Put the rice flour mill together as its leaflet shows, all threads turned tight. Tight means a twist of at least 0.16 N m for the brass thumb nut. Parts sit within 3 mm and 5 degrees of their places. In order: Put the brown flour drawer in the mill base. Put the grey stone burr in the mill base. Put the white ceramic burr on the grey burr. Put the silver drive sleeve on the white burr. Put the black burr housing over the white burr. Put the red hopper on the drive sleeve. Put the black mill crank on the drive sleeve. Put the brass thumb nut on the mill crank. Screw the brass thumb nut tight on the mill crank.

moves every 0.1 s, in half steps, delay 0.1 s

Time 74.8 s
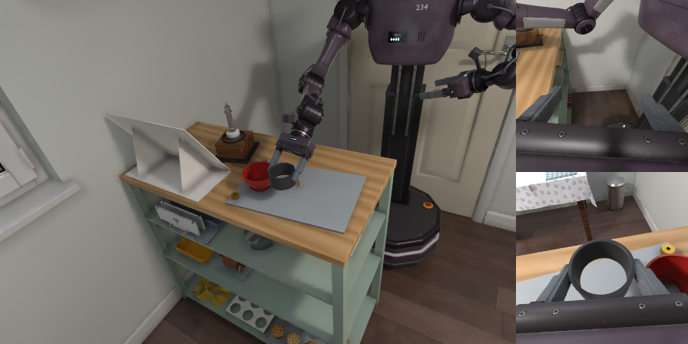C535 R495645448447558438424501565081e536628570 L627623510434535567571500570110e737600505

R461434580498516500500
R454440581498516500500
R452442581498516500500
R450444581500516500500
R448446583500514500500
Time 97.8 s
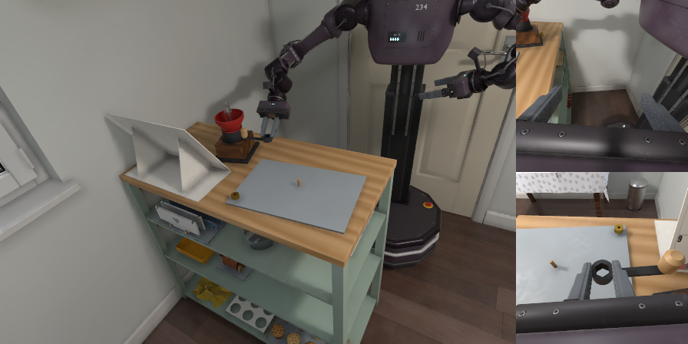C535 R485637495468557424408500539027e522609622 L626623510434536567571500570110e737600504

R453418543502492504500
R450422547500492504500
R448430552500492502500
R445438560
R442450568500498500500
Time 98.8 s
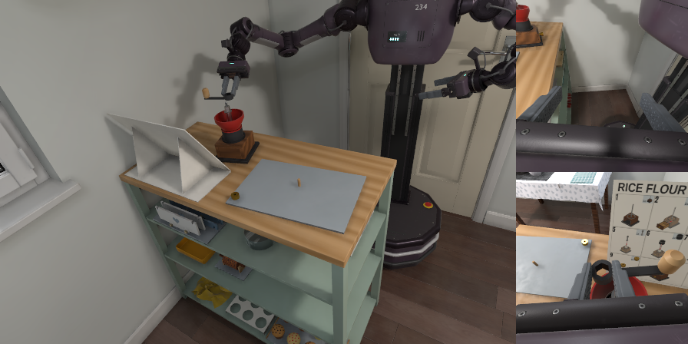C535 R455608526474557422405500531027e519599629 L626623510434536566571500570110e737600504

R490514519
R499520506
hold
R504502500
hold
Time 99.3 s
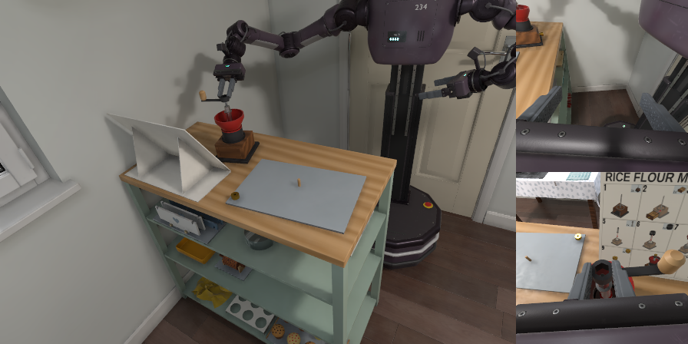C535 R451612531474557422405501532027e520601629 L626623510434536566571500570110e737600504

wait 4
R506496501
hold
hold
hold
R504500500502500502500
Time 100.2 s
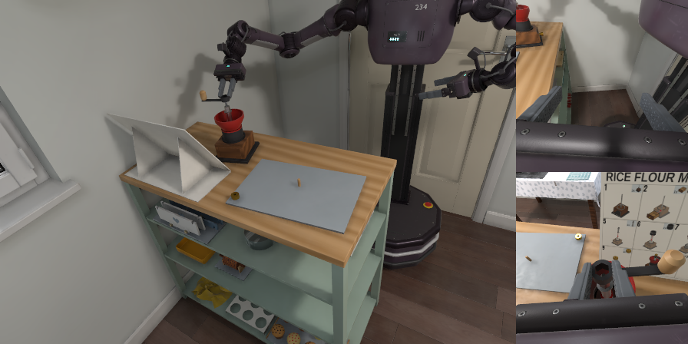C535 R451612531474557422405501532027e521601629 L626623510434536566571500570110e737600504

R504502498
R504512500
R502522500
R502524502
R502518502
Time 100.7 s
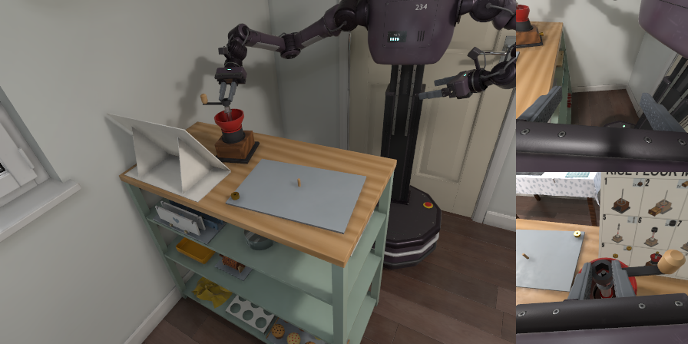C535 R452615530474558423405500532027e521602630 L626623510434536566571500570110e737600504

R504516500
R504514500
R504512500
R504512502
R504512502
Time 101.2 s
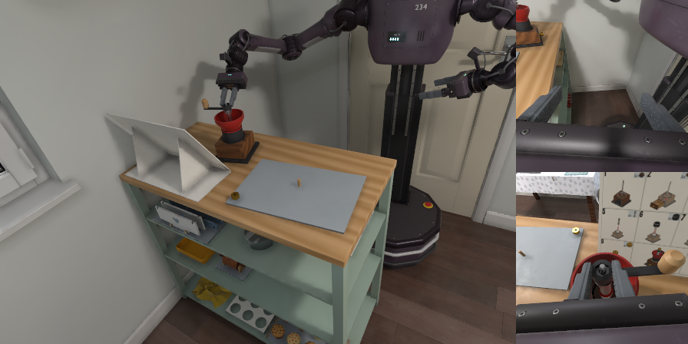C535 R451621530473557423405500532027e523604630 L626623510434536566571500570110e737600504

R504510500
R504504500
R504502500502502500500
hold
R504502500500500500500
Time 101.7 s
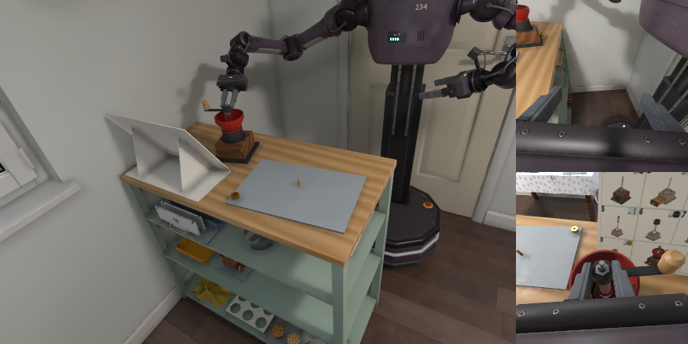C535 R451622530473558423406499533027e523605630 L626623510434536566571500570110e737600504

hold
R504502500500500500513
R504500500
R504498500
hold
hold
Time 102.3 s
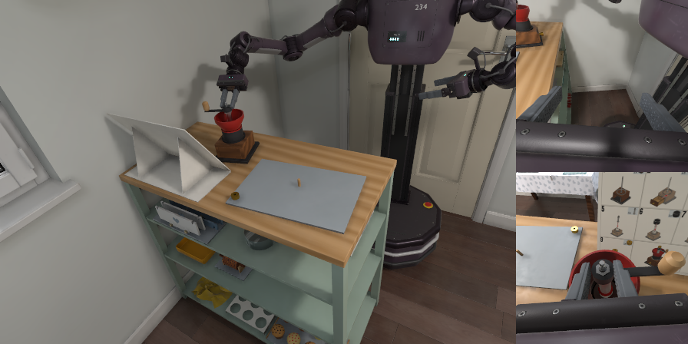C535 R452622530473557423406500533038e523605630 L626623510434536566571500570110e737600504

hold
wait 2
R508484517
R514470532502500500500
R518466540
R522470539500502502500
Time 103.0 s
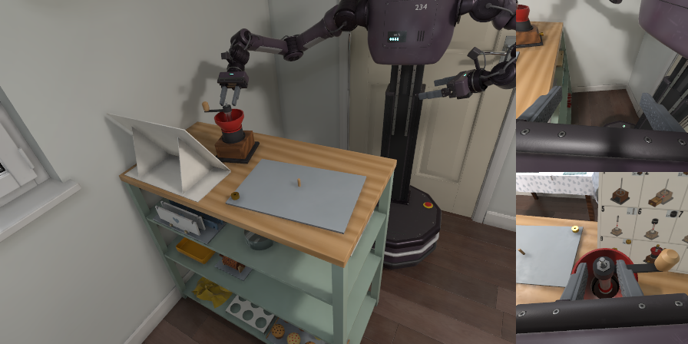C535 R453619534473558423406499533040e525605632 L626623510434536567571500570110e737600504

R536482516496508500500
R550492488494512497500
R565502459492514497500e531544493
R574510438490516497500
R569522425488514497500
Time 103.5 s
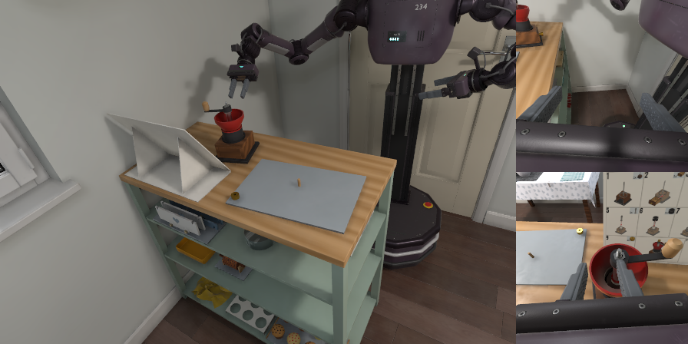C535 R463616534467555423409502541040e532613633 L626623510434536566571500570110e737600504

R554534418488512497500
R532546415492510497500
R512554413496508500500
R496560415498506502500e487518454
R485562416498506502500e486520444
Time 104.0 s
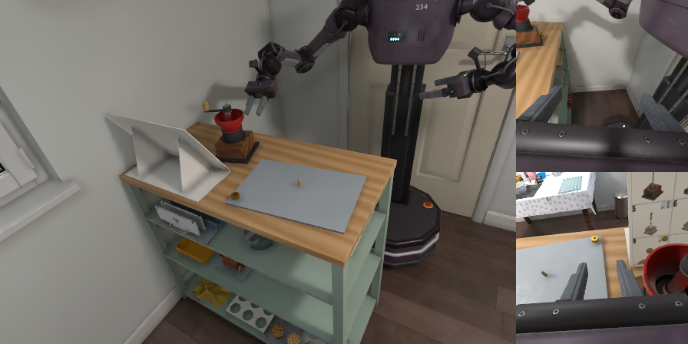C535 R475626511460550424414508550040e534621627 L626623510434536566571500570110e737600504

R479562417500508502500e483518438
R475562421504508504500e482516429
R473562420504506504500e487516422
R471562420504506504500e489514416
R469562420506508505500e492512409
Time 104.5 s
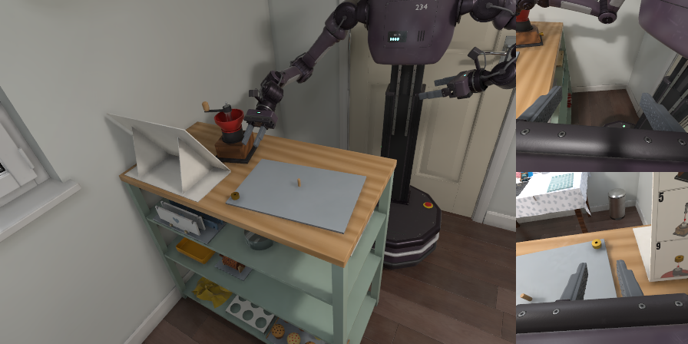C535 R471642490454551427417506556040e530625609 L626623510434536566571500570110e737600504

R471560420506510505500e497508405
R472554426504508504500e501502405
R475548437504508504500
R479538453502508502500
R485526472502506502500
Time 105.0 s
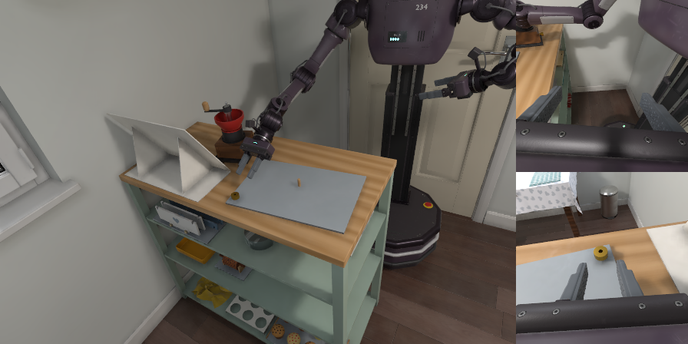C535 R463660466447552433422501562040e530627585 L626623510434536566571500570110e737600504

R491512489
hold
hold
hold
hold
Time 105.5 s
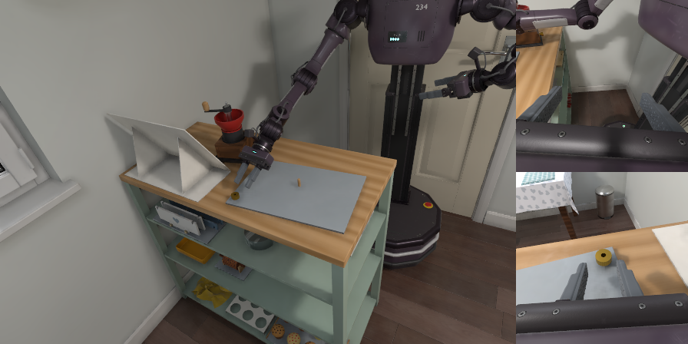C535 R461663462445552435423499564040e531626579 L626623510434536567571500570110e737600504

hold
R498500504
hold
R498498504
hold
hold
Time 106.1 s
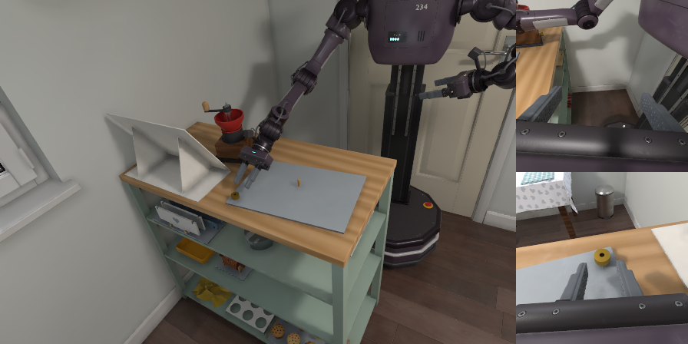C535 R460664462445552435423499564040e530626579 L626623510434536567571500570110e737600504

hold
R493506493
R486514482
R481516476
R480516478
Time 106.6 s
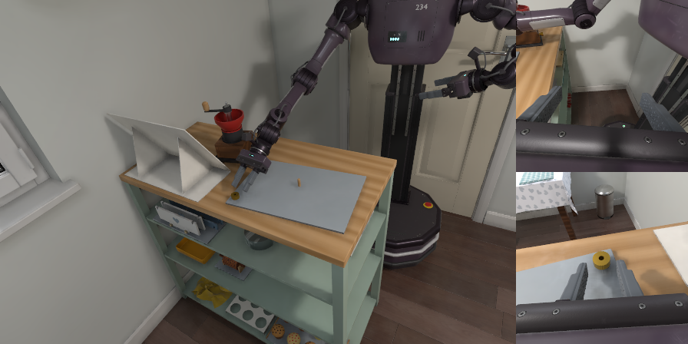C535 R458665460445552435424499564040e530625576 L626623510434536566571500570110e737600504

R482514482498500500500
R488510485
R493504493
hold
hold
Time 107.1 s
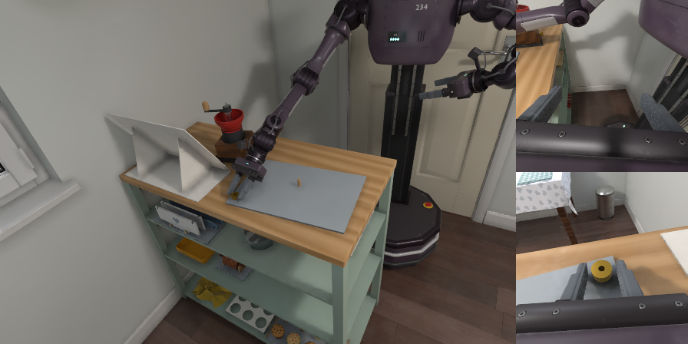C535 R454669455445552434423500564040e530621567 L626623510434535567571500570110e737600504

R502498504500500500460
hold
R502498502
hold
hold
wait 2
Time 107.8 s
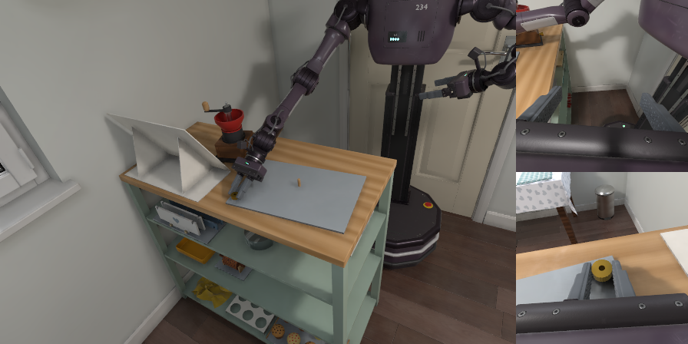C535 R454669455445552435424500564027e530621567 L626623510434536567571500570110e737600504

hold
hold
hold
R504496502
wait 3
R502474504
R503450510
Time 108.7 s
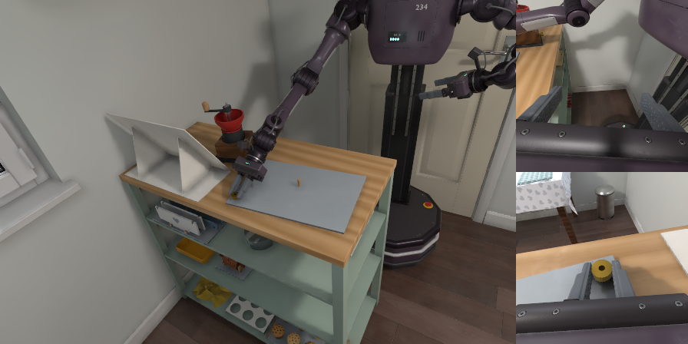C535 R454669455445552434423500564027e530621567 L626623510434536567571500570110e737600504

R505430527502498500500e488504537
R505418547504498502500e486508553
R503412561e485504561
R502414569
R498418572502500500500
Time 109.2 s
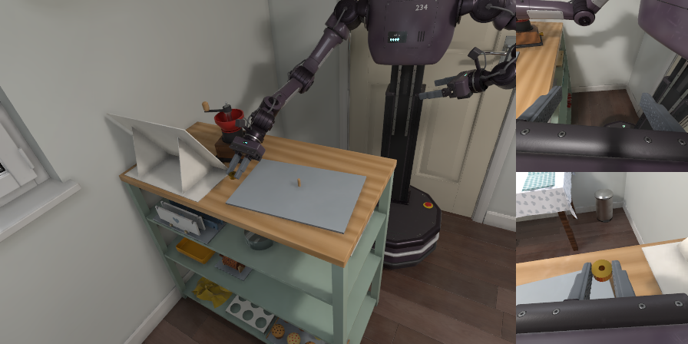C535 R455651464445552435423498564027e527623580 L626623510434535567571500570110e737600504

R496420574
R493422578500500500500e493496547
R493426580e497498544
R492430584498502500500e497494542
R492434588e499492542
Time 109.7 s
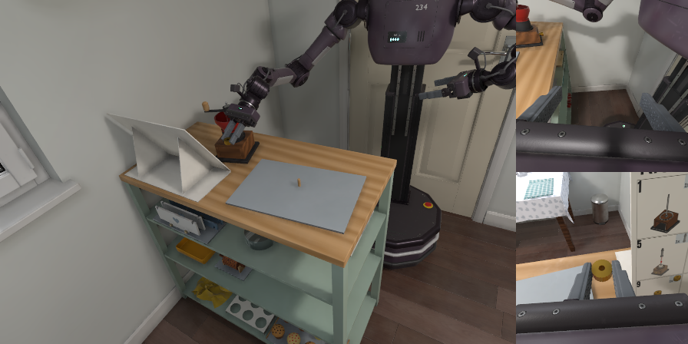C535 R453630484445552435423497564027e524622596 L626623510434536567571500570110e737600504

R492440592e501494540
R493446596498500500500e504496539
R495454600e505496541
R497462600498500498500e508498539
R499472597e512500536
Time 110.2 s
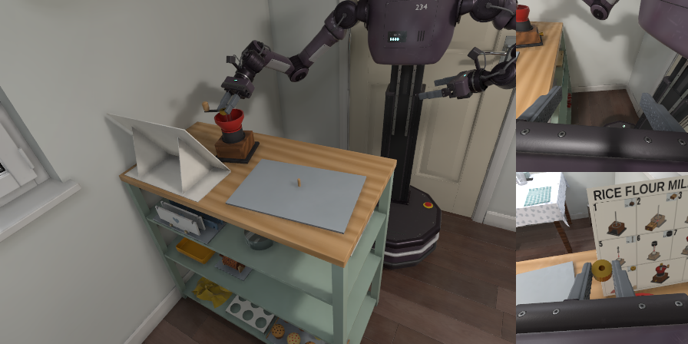C535 R451614509444551435423498564027e525621608 L626623510434536567571500570110e737600504

R500482589e515502530
R502490569500498498500e514504522
R504498549
R503512527
R503520510
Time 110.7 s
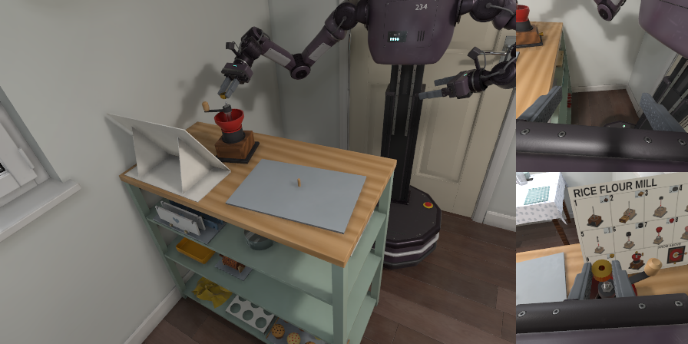C535 R451610530445551434423500563027e529622616 L626623510434536566571500570110e737600504

R502514502
hold
hold
hold
R502500500
R502502500
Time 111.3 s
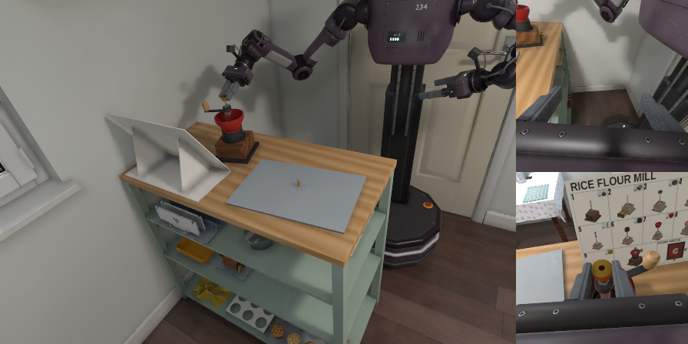C535 R451613531445551434423500564027e531623617 L626623510434536566571500570110e737600504

R502506500
R502508502
R504508502
R504508502
R502510500
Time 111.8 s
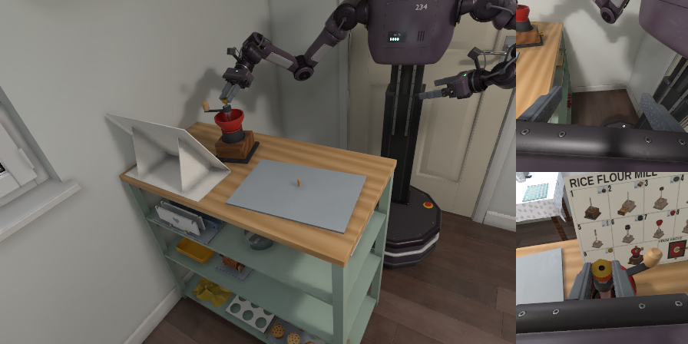C535 R451615531445551434423500564027e532624617 L626623510434536566571500570110e737600504

R502508500
R502504502
hold
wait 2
R502500502500500498513
hold
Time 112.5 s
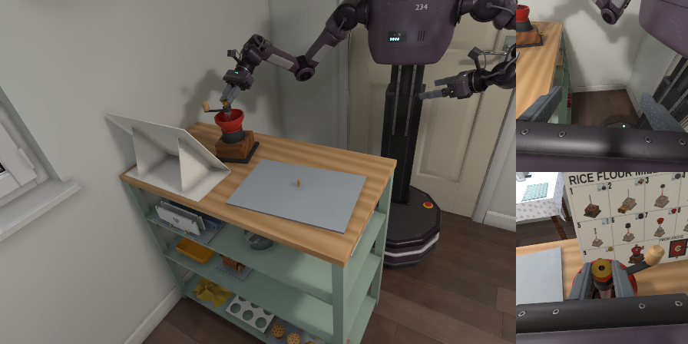C535 R451617530445551434423500563027e533625617 L626623510434536566571500570110e737600504

R502500502500500500500
hold
hold
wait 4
R504498500
hold
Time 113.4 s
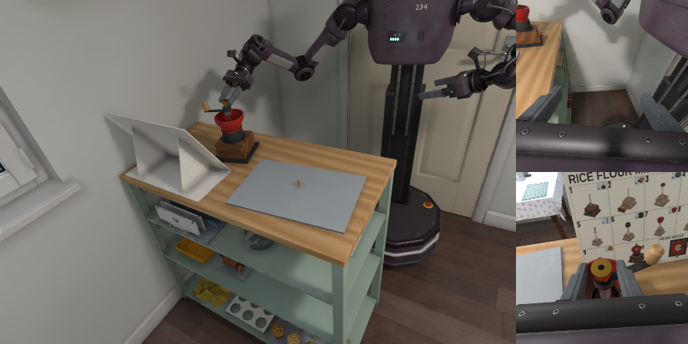C535 R451617531446552434423500564040e533625617 L626623510434536567571500570110e737600504

hold
hold
Re495492507
Re491476529
Re487464545
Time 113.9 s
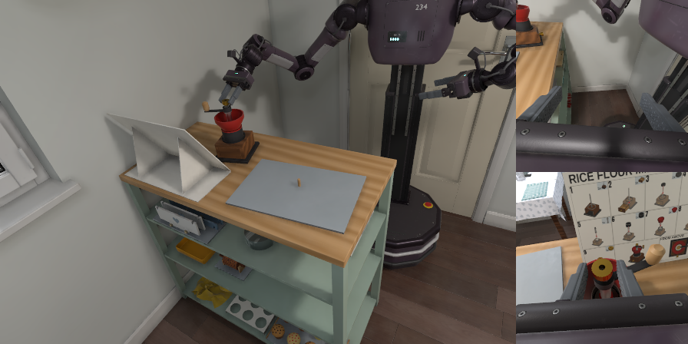C535 R451617530446552434423500564040e533625618 L626623510434536567571500570110e737600504

Re484456549
Re485454545
Re487452541
Re488456535
hold
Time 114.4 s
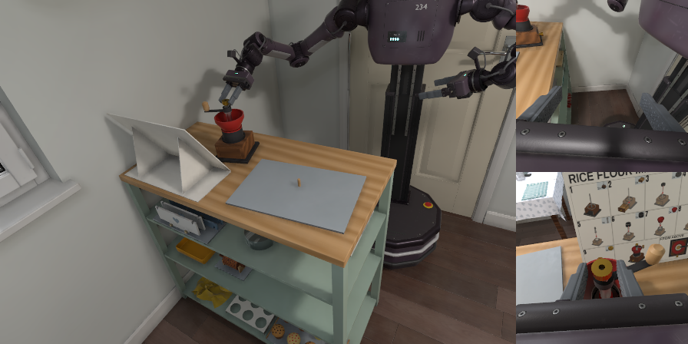C535 R451617530446552434423500564040e530613631 L626623510434536567571500570110e737600504

hold
hold
hold
R502498500505500494503
R502498500511500491506
R500496500517500488500
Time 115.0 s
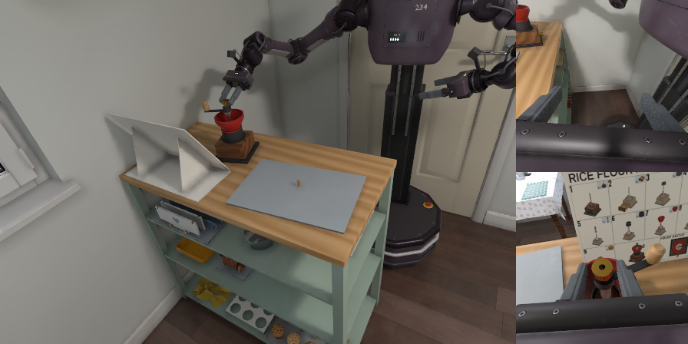C535 R451617530447554435423500563040e528609632 L626623510434536566571500570110e737600504

R500498500520500484500
R502498500520500482500
R502498500520500482500
R502496500520500482500
R504498502522500482500
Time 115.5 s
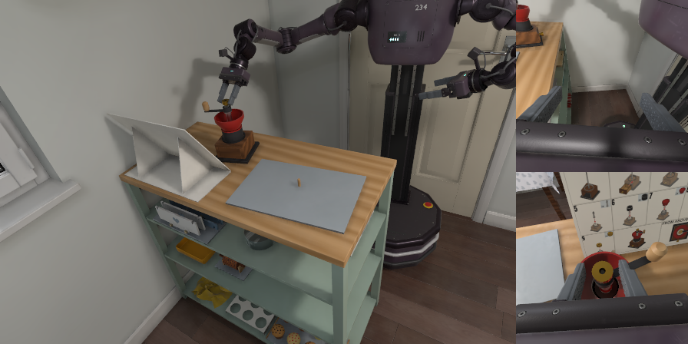C535 R450617530456571446423500563046e516593628 L626623510434536566571500570110e737600504

R504500504522500484500
R504498504520500484500
R504498504520500482500
R504498504520500482500
R506500503520500484500
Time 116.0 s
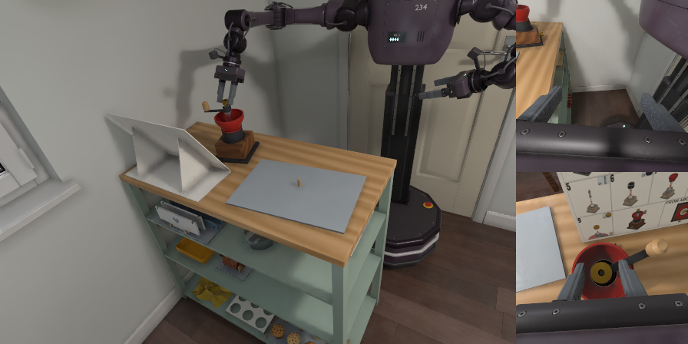C535 R450618530468587462423500564046e509564620 L626623510434536566571500570110e737600504

R506500503520500484497
R506500503522500482500
R506500503522500482495
R506500503520500484500
R506500505520500484497
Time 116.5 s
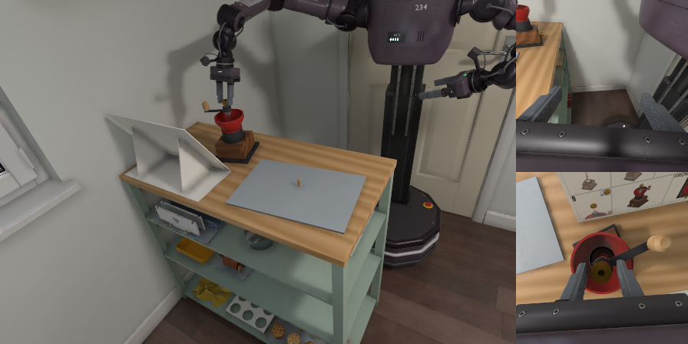C535 R451618531483597481423500564041e509544602 L626623510434536566571500570110e737600504

R505500507520500482500e511476407
R506500505518500484500
R506498505514500487500e515490421
R504498504511500491500
R504496502
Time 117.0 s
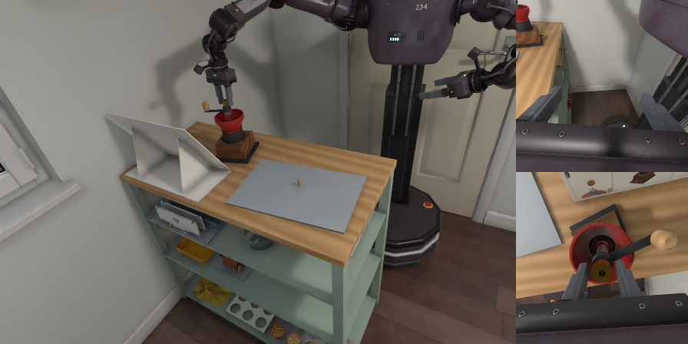C535 R451619531498600498423500564038e512539580 L626623510434536566571500570110e737600504

R504498502502500500497
R504498504500500500497
hold
hold
R502498500500500500497
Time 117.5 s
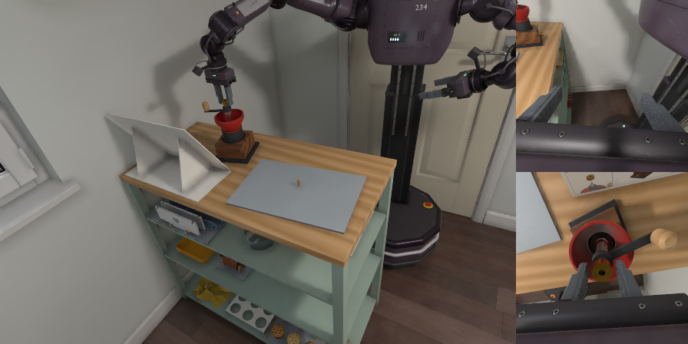C535 R452619532500600500423500564038e513538577 L626623510434536566571500570110e737600504

hold
hold
hold
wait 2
R504500504
hold
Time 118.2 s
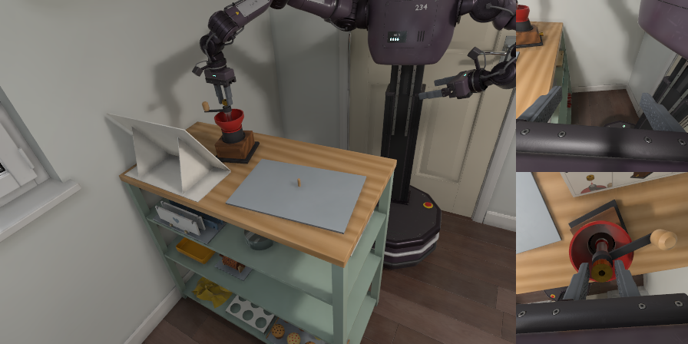C535 R451619531500600500423500564035e513539576 L626623510434536567571500570110e737600504

R504498502
hold
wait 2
R504498500500492502500
R504498500500458502500
R504498502498424500500
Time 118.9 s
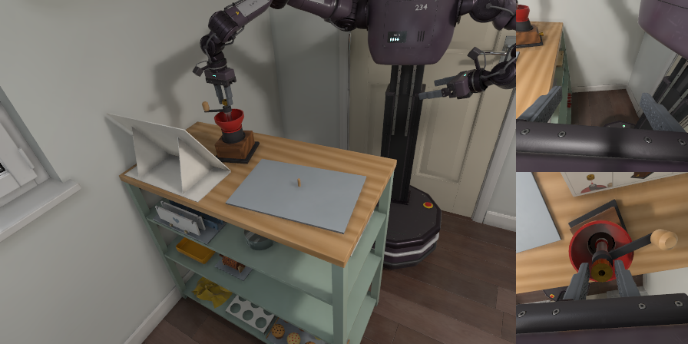C535 R452619531500600500422500563035e513538577 L626623510434536567571500570110e737600504

R504496502500408500500
R504496502500404500500
R504498502500402500500
R504498502500410500500
R502498502500446500500
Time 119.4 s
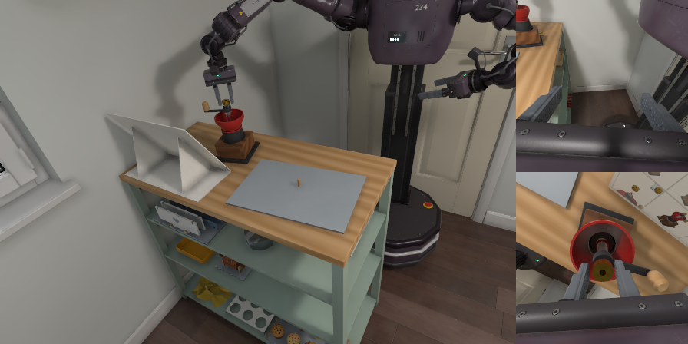C535 R452619532500600500401500483035e516533576 L626623510434536567571500570110e737600504

R502498502500482500500
hold
R502498500498500500465
hold
hold
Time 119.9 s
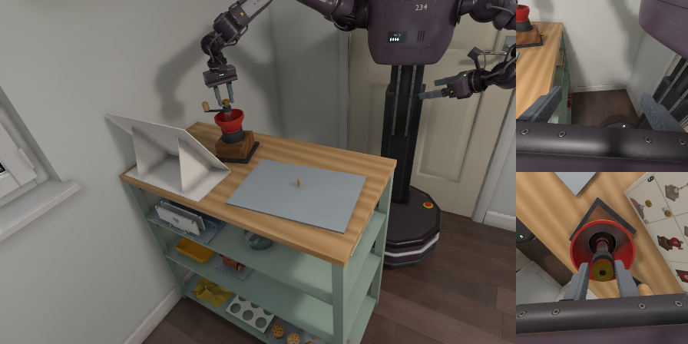C535 R452619532500600500408500460035e517532576 L626623510434536567571500570110e737600504

hold
hold
hold
hold
R504500502
R504502502500508500500
